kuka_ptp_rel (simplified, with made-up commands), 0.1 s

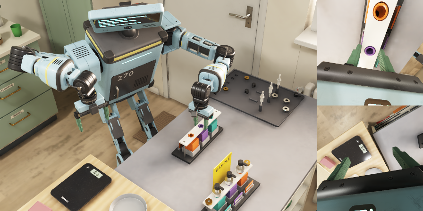R joints 9 125 25 116 123 -81 35, 403 -362 324, 0 0 -100, 0 100 0, 110. L joints 104 29 -84 96 -100 91 -7, 513 120 124, 1 0 -100, -96 -29 -1, 43. Torso joints 427. Base. Camera 1574 -738 1362, -67 40 -63, 55 83 -6

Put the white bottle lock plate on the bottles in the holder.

L: PTP_REL {A1 -0.10, A2 -0.02, A3 -0.41, A4 0.51, A5 -1.02, A6 -0.24, A7 0.64}
L: GRIP(33.3)
